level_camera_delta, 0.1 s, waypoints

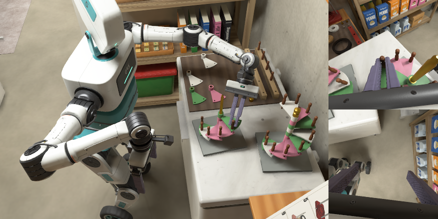R -119 994 581, 0 100 0, -26 0 -97, 128. L 215 1082 846, -28 69 -67, -93 -2 37, 11. Base. Camera 1248, -5 76 65, 100 6 0

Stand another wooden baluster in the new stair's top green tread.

L500500500500500500517 B500500500
